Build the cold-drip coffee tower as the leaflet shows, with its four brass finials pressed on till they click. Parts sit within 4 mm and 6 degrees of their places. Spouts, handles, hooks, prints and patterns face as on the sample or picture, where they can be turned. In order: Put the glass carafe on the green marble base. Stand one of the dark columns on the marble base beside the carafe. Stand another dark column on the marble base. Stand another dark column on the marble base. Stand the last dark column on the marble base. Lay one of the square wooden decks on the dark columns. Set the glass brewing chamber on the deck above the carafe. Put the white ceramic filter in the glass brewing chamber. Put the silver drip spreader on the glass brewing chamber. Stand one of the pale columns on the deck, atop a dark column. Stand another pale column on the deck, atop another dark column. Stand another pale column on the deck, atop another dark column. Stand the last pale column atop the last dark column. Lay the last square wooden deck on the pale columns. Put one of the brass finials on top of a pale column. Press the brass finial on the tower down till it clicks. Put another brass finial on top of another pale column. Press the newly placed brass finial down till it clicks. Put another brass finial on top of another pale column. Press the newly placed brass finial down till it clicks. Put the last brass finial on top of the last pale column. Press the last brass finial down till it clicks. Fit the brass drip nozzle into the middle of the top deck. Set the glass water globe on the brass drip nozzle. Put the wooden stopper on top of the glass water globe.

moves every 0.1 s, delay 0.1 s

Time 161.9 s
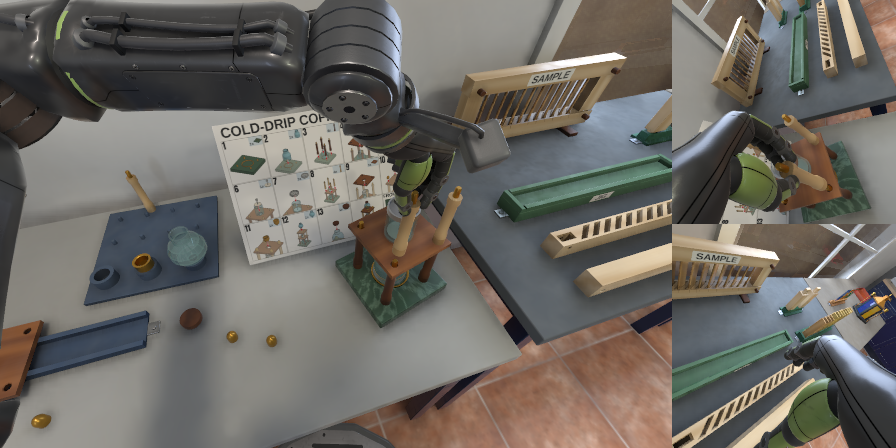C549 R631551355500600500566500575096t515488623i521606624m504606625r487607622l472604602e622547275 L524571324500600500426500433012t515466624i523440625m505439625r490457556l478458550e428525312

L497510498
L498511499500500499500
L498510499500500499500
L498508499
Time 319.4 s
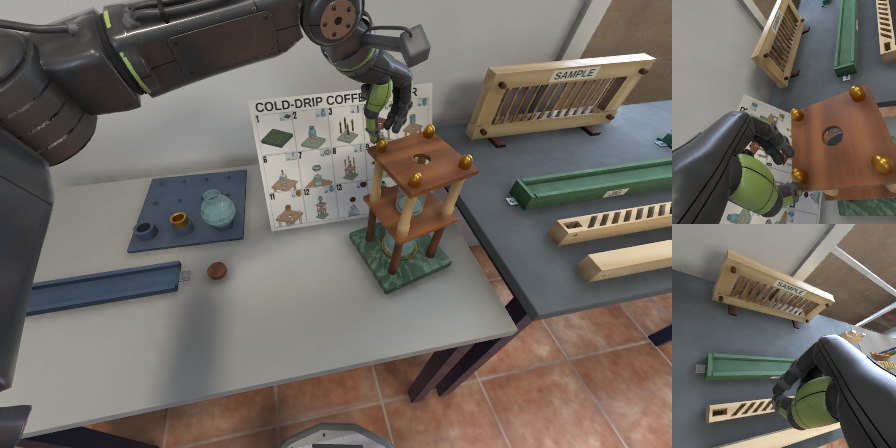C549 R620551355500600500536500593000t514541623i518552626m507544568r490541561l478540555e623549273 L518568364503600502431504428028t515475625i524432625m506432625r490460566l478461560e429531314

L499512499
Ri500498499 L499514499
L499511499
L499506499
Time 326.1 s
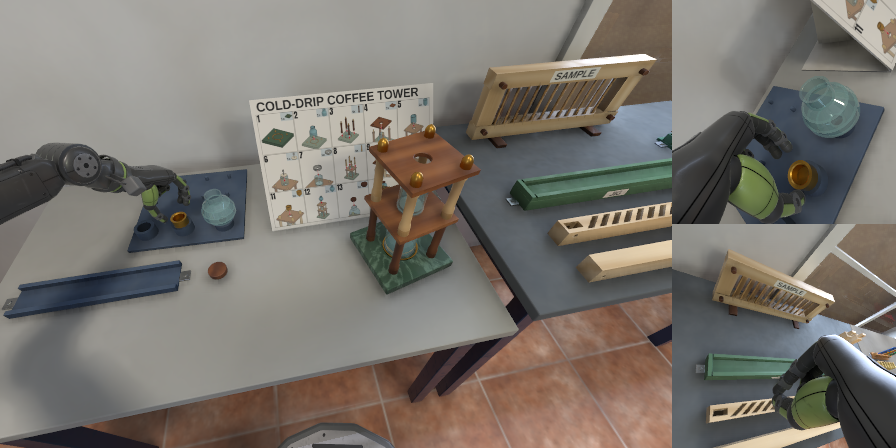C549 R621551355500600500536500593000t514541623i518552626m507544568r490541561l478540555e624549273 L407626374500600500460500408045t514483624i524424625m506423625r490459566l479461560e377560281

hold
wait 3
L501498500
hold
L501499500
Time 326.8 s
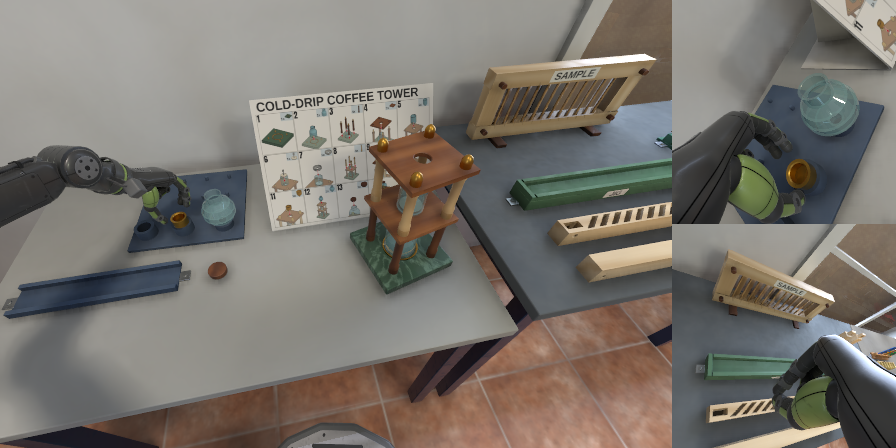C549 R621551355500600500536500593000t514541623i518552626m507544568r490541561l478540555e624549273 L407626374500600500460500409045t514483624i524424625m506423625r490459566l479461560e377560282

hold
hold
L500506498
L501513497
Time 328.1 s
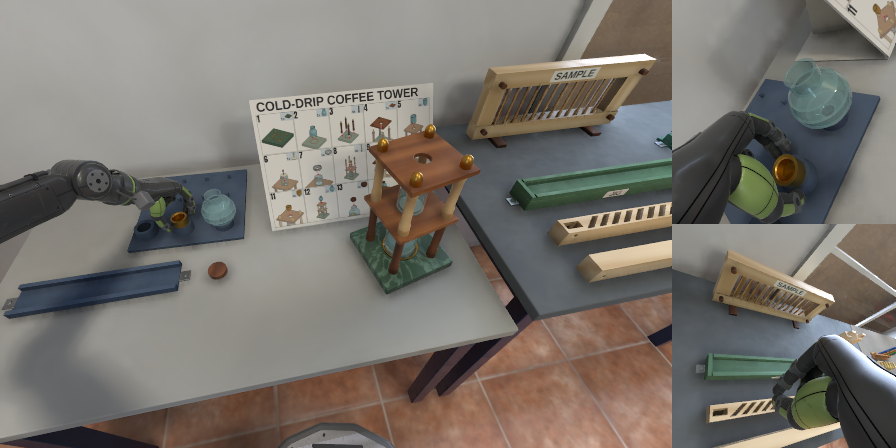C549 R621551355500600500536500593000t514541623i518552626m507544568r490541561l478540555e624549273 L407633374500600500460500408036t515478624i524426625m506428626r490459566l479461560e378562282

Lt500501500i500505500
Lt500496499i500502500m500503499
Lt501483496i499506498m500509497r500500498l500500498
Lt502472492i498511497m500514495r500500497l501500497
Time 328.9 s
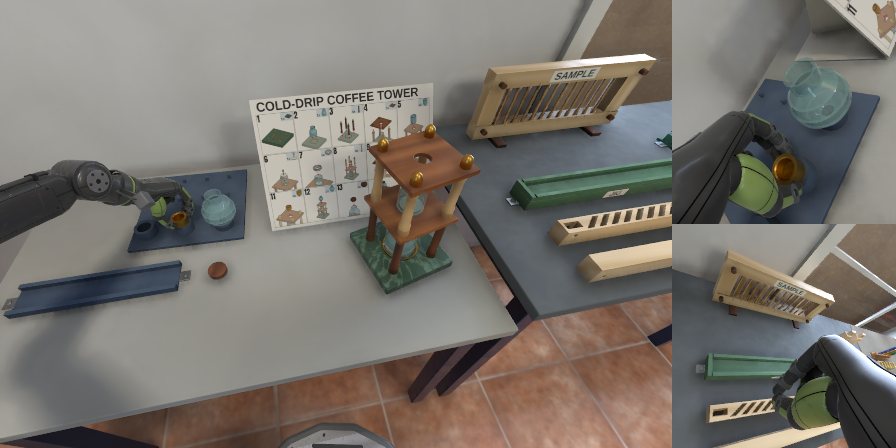C549 R621551355500600500536500593000t514541623i518552626m507544568r490541561l478540555e624549273 L407632374500600500460500408027t516474624i524432625m506431625r490460561l479460556e378562282

L501472499t500485496i499506499m500509497r500500497l500500498e497487498
L506466498500501500500m500510497l500500498e497487498
L514459497500502500500t501484496r500499497l500499498e498487499
L524455496500503500500i499507498l500499498e500486502
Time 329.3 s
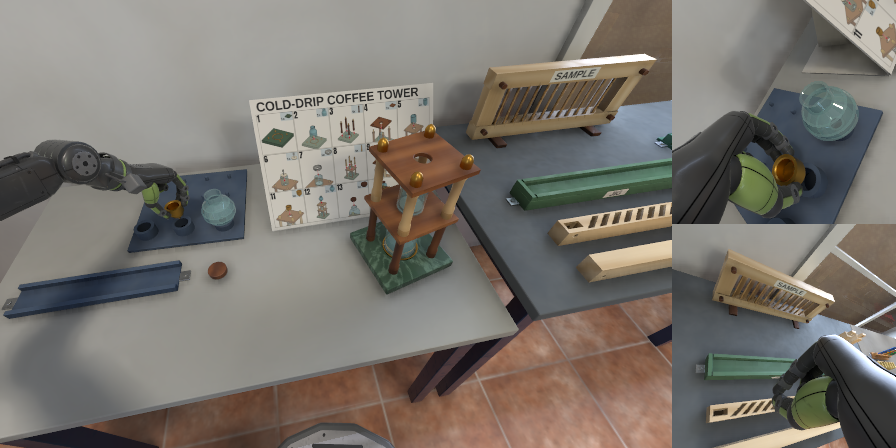C549 R621551355500600500536500593000t514541623i518552626m507544568r490541561l478540555e624548273 L409620374500600500459500409028t515475624i524432625m506431626r490460558l479460553e376556281

L535459495500504500500e502486504
L543465494500505500500t500486497i499506499m500509497r499499499l500499499e505488509
L547470494500506500500i500505499l500499499e509488513
L549473494500506500500t500486497r500498499
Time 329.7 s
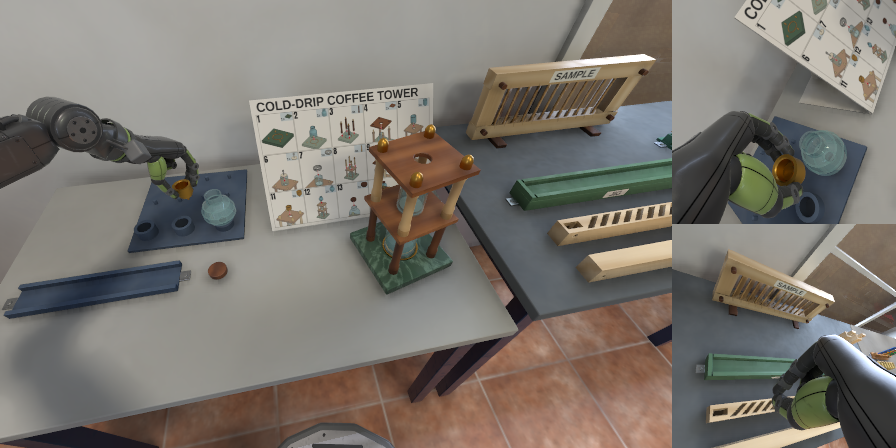C549 R621551355500600500536500593000t514541623i518552626m507544568r490541561l478540555e624549273 L424604372500600501453500412029t515475625i523432625m506431626r490458556l478459551e378550284

L549475493500506500500t500487497m500508497
L549475493499507499500t500488497i499504499
L549475493500507499500t500489497i499503499m500507497
L549475493500506500500m500507498
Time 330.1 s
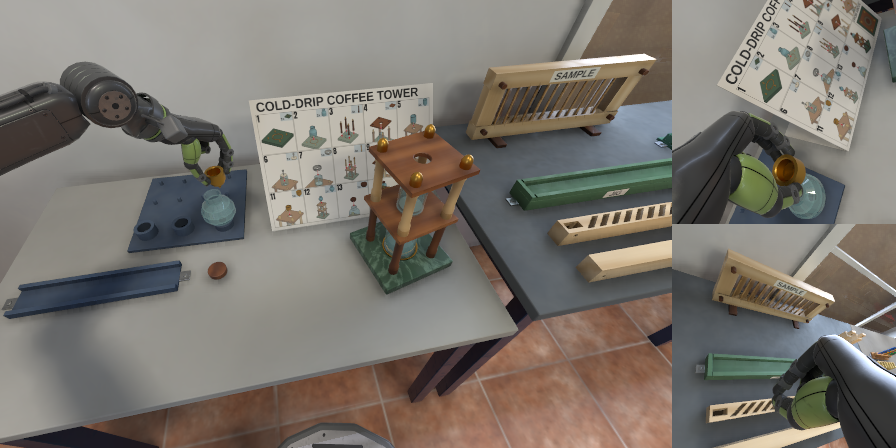C549 R621551355500600500536500593000t514541623i518552626m507544568r490541561l478540555e624549273 L445593370500600500445500417029t515475625i524432625m506431626r490457556l478458551e384547291

L549475493500506500500t501488497e522485521
L549475493500506500500t501483496i499506499m500510497e524485521
L549475493500506500500t501481495i499508498m500511496e527484521
L549475493500506499500
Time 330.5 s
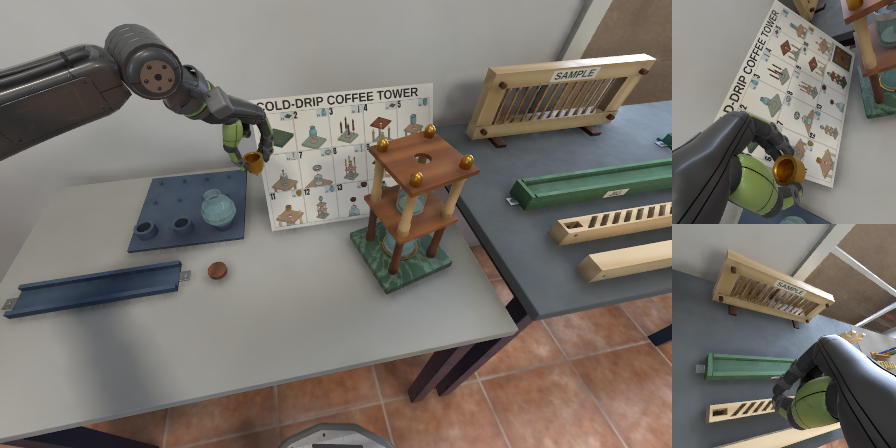C549 R621551355500600500536500593000t514541623i518552626m507544568r490541561l478540555e624549273 L467583367500600500438500422028t515475624i524432625m506431626r490457556l478458551e394541300

L548475493500506499500t501482495i499507498
L548475493500506500500t501483495
L548475494501506500500
L548475493501506500500e536484514
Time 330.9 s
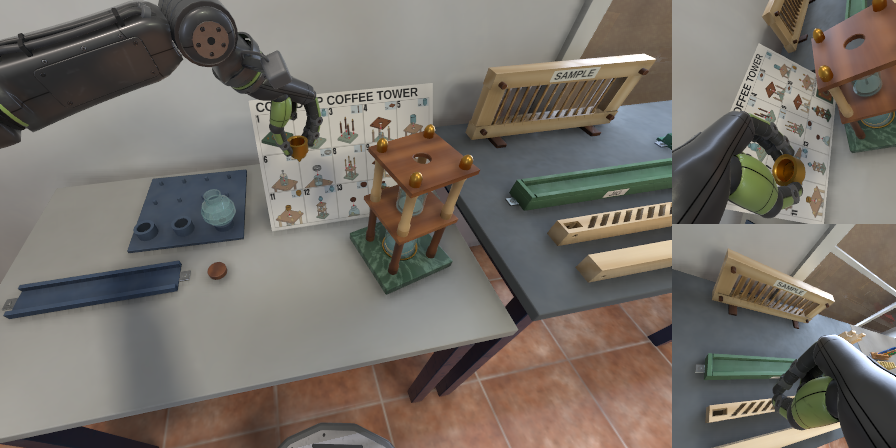C549 R621551355500600500536500593000t514541623i518552626m507544568r490541561l478540555e624549273 L488573364500600500431500428028t515475624i524432625m507431626r490457556l478458551e408535308

L548475493500506499500e540483513
L548474493500506499500
L548474493500506500500
L548476493501506500500
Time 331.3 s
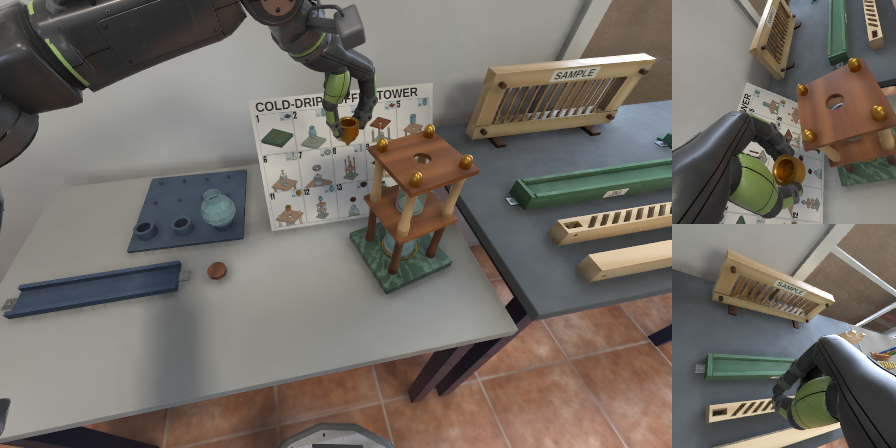C549 R621551355500600500536500593000t514541623i518552626m507544568r490541561l478540555e623549273 L509562362500600500425500434028t515475624i524432625m507431626r490457556l478458551e425528313

L549479493501506500500
L546491493501505499500t501482495m499511496e545492503
L541509494500503499500
L528521496
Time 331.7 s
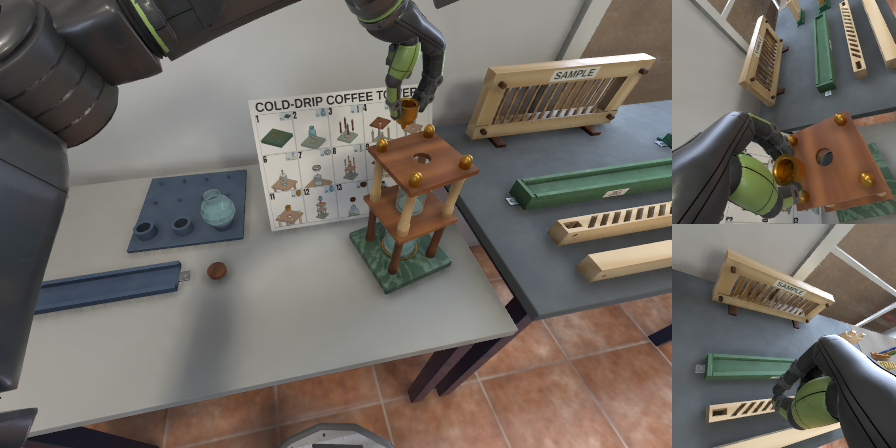C549 R620551355500600500536500593000t514541623i518552626m507544568r490541561l478540555e623549273 L530557359500600500420500440028t515475624i524432625m506431626r490457556l478458551e443526314

L512523498
Ri500498499 L501516499
L498507499
hold
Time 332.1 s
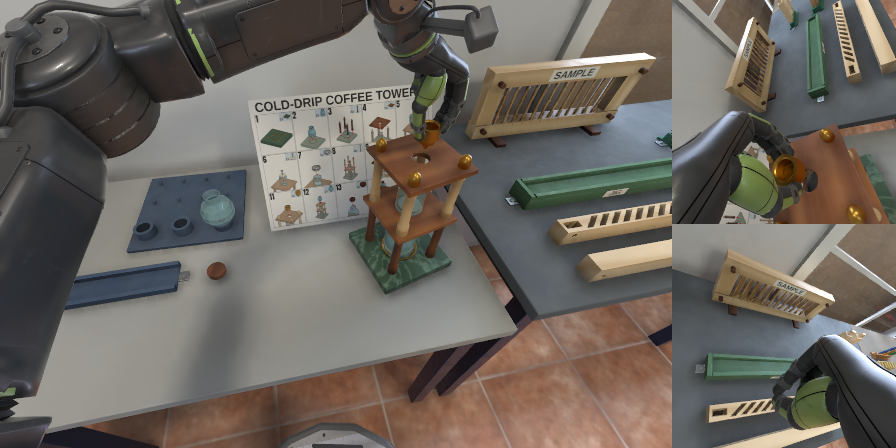C549 R620551355500600500536500593000t514541623i518552625m507544568r490541561l478540555e623548273 L535566358500600500420500441028t515475624i524432625m506431626r490457556l478458551e445529315

L499498498500501500500
hold
hold
L498502498501500500500
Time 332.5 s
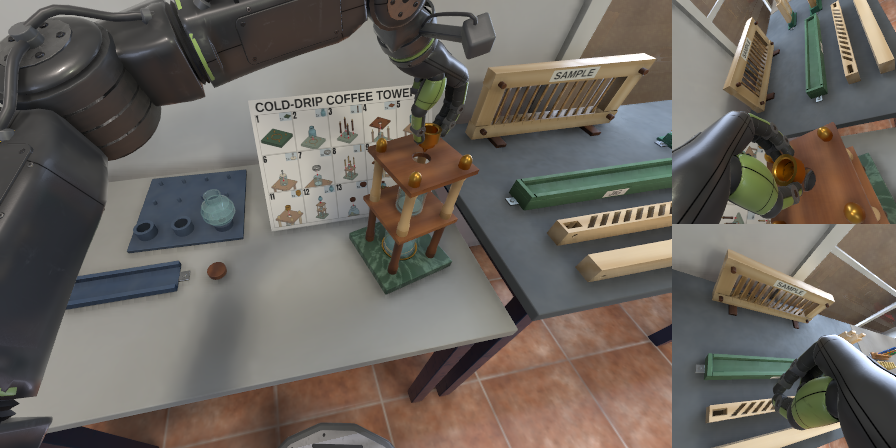C549 R620551355500600500536500593000t514541623i518553625m507544568r490541561l478540555e623548273 L535566358500600500419500441028t515475624i524432625m506431626r490457556l478458551e445530315

L498507497502500501500
L498509497
L499509498
L499510499
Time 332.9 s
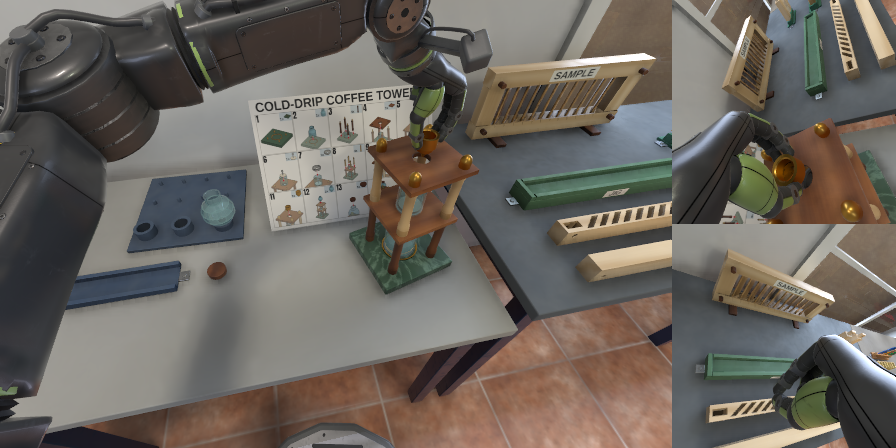C549 R620551355500600500536500593000t514541623i518553625m507544568r490541561l478540555e623548273 L535569358499600501419500441028t515475624i524432625m506431626r490457556l478458551e444531316

L499510499
Ri500497499 L499510499
L499509499
L498505499
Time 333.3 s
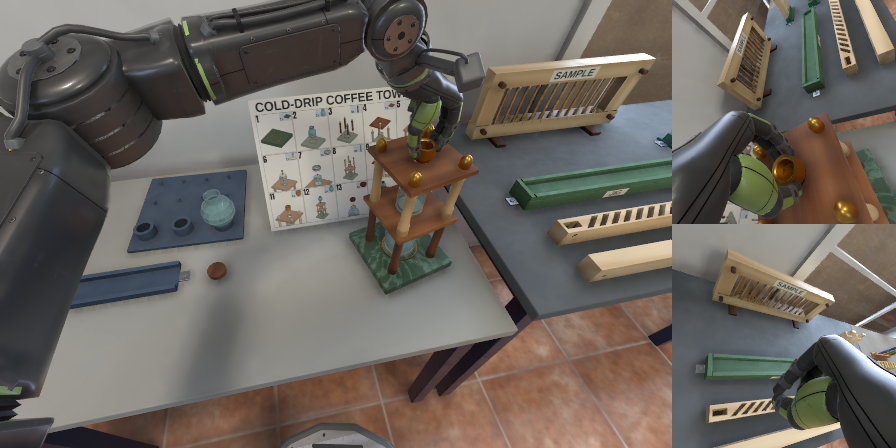C549 R620551355500600500536500593000t514541623i517552625m507544568r490541561l478540555e623549273 L535574358499600501419500441028t515475624i524432625m506431626r490457556l478458551e444534316

hold
L499500499t501481495m500512496
Lt501480495
Lt501485496i500506499m500509497
L499499499t500495499i500502500m500503499
L499498499t500501500i500499500m500499500
L499497498t500503500i499497500m500497500
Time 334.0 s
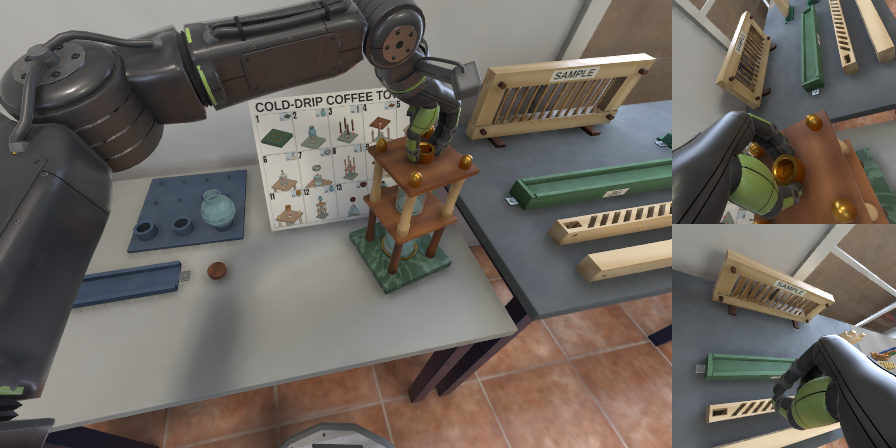C549 R620551355500600500536500593000t514541623i517552625m507544568r490541561l478540555e623549273 L535575358500600501419500441030t515476624i524432625m506431626r490457556l478458551e444534316

L498495498t500505500i500495500m500495500
L498489499t500508500i500491500m500491500r500502504l500501504e502492498
L498482499t500506500i500494500m500494500l500501503
L494472499501499500500r500502507l501502506
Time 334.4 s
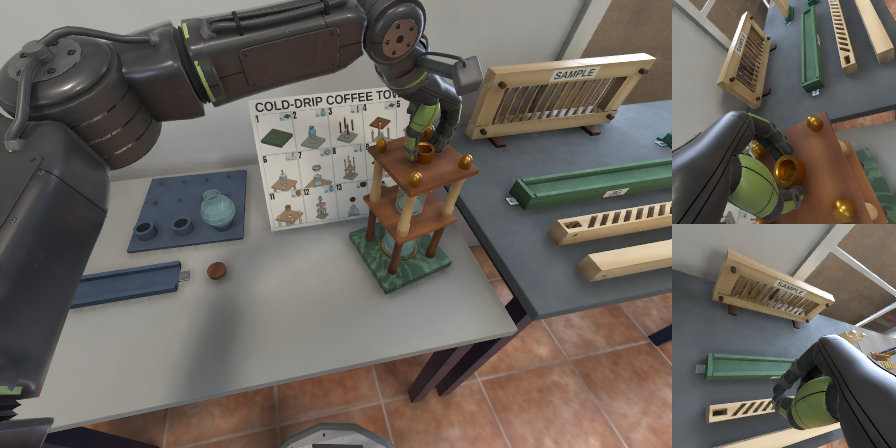C549 R620551355500600500536500593000t514541623i517552625m507544568r490541561l478540555e623549273 L535572358499600501419500441044t515482624i524424625m506423626r490458558l478459553e444531316

L487467500r500500504l500501503
L471476504500498500500r500500504l500500503
L456490507499496499500l500500502
L448505509499495499500r500500502e459505497
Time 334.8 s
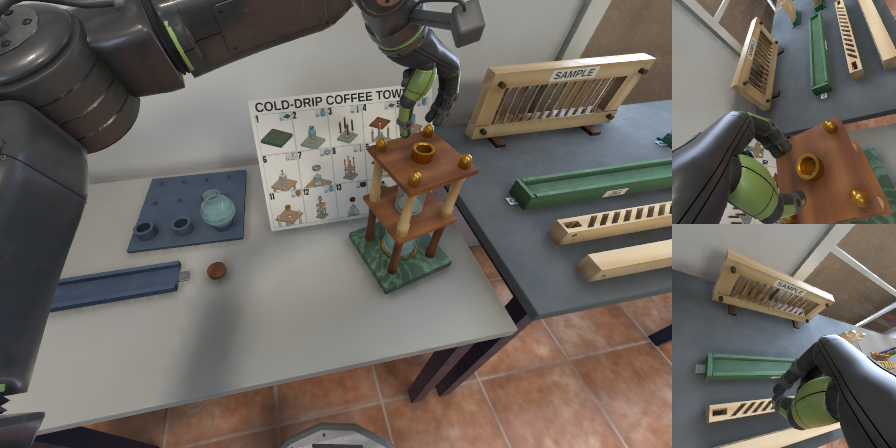C549 R620551355500600500536500593000t514541623i517552625m507544568r490541561l478540555e623549273 L526562360499600502421501439047t515484624i523423625m506422626r490459564l478460557e435528314

L448515509500495500500e458508495
L450521508500495500500r500501501l501500501e461511494
L451522508500494500500r500501501
L451521508499494500500
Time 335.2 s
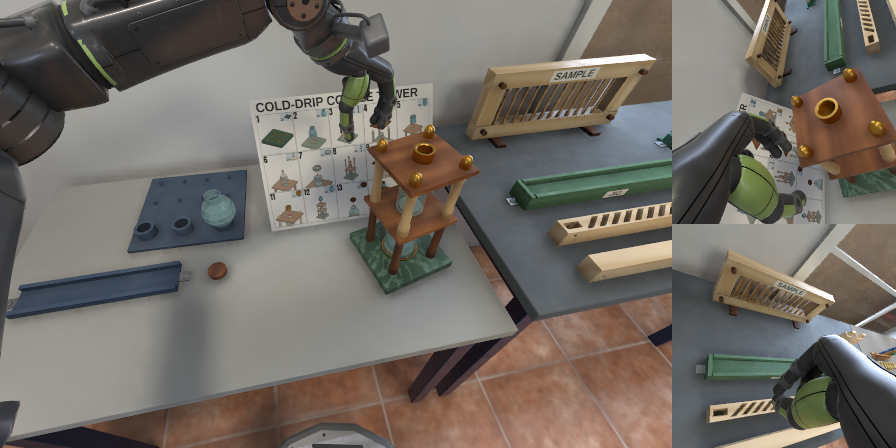C549 R620551355500600500536500593000t514541623i517552625m507544568r490541561l478540555e623549273 L505568364500600502426501433047t515484624i523423625m506422626r490460565l479461559e417532311

L450521508499494500500
L449521508500495500500
L450521509500495500500e470512486
L450520509500494500500e473509485
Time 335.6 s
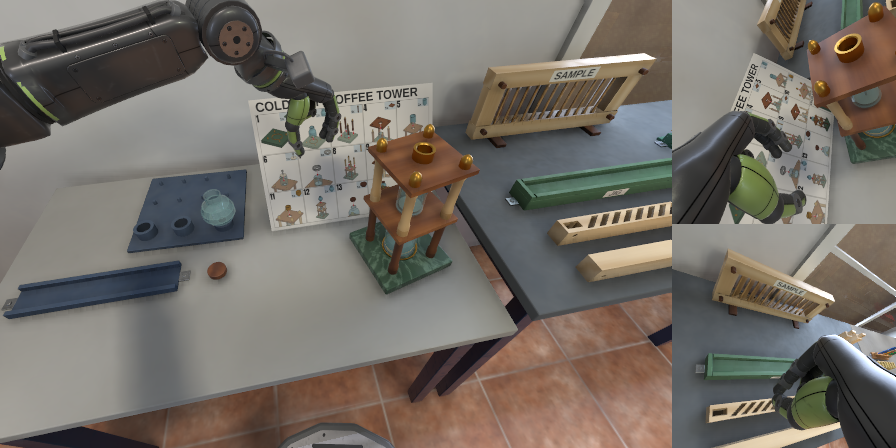C549 R621551355500600500536500593000t514541623i517552625m507544568r490541561l478540555e623549273 L484578368500600501431501427047t515484624i523423625m506422626r490460566l479461559e402539306

L451521508500494500500
L450521508500494500500
L450521508500494500500
L450521509499495500500
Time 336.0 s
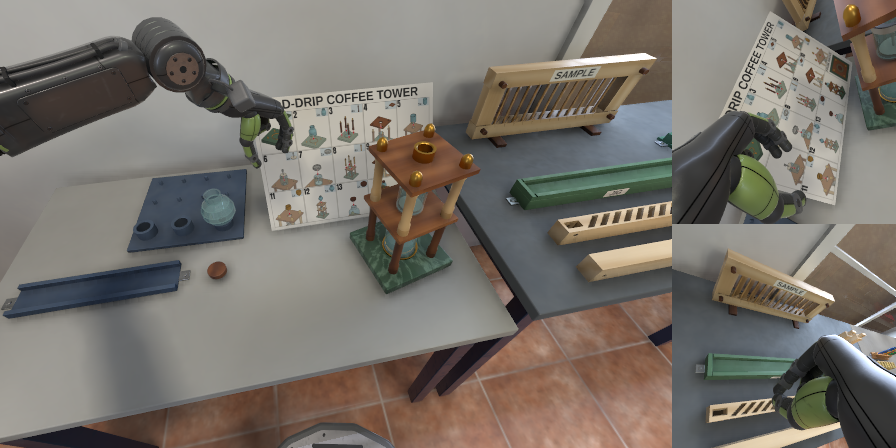C549 R621551355500600500536500593000t514541623i517552625m507544568r490541561l478540555e623548273 L463587372500600501438501421047t515484624i523423625m506422626r490460566l479461559e391544298

L451521508499495500500
L451521509500494500500e485510486
L452523508501495500500e487508487
L458528507500496500500
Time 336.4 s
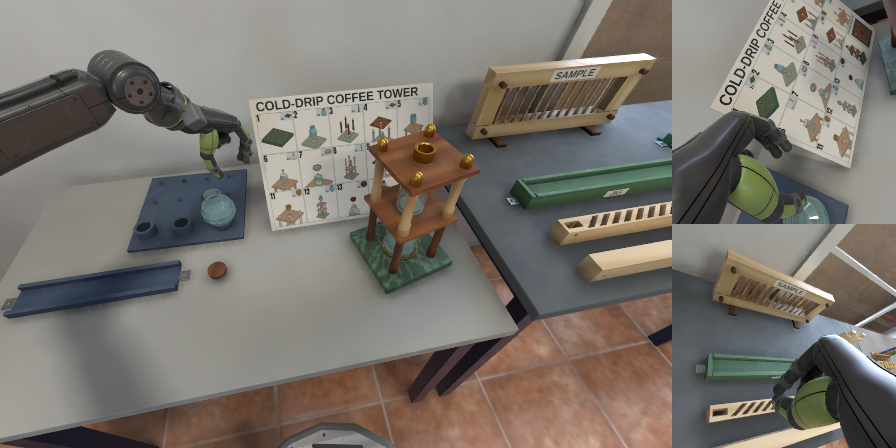C549 R621551355500600500536500593000t514541623i517552625m507544568r490541561l478540555e624549273 L442597376500600500445500417047t515484624i523423625m506422626r490460566l479461559e385549292

L467532505500497500500
L481528503
L492522501
L498512499
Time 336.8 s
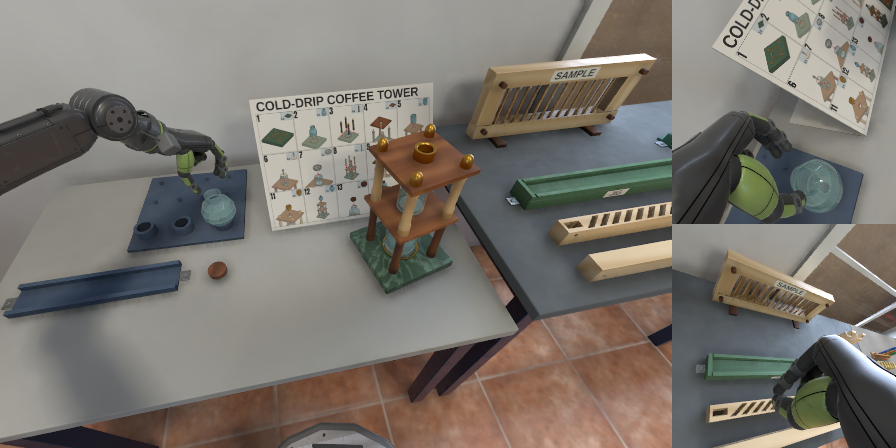C549 R621551355500600500536500593000t514541623i517552625m507544568r490541561l478540555e624548273 L431609378501600500448500415047t515484624i523423625m506422626r490460566l479461559e383554290

Ri501496499 L500503499
hold
hold
Ri500497499 L500506499
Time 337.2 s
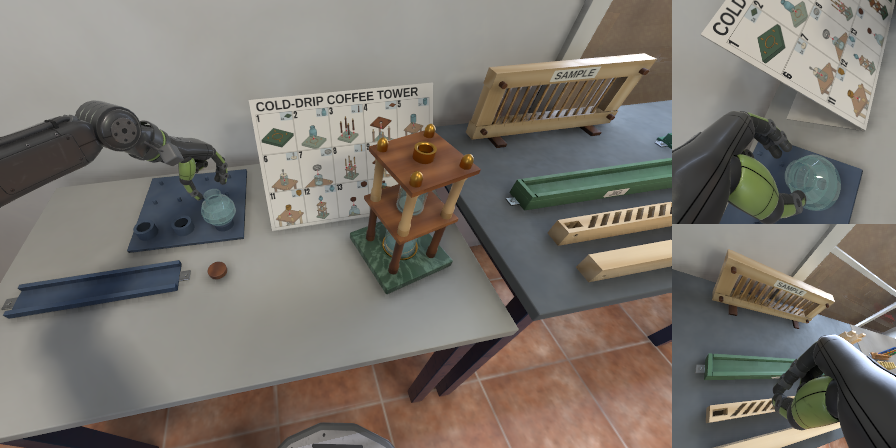C549 R621551355500600500536500593000t514541623i518552626m507544568r490541561l478540555e624548273 L430612378500600500447500415047t515484624i523423625m506422626r490460566l479461559e383555290

L500514498
L500516498
L499513499
L499507499
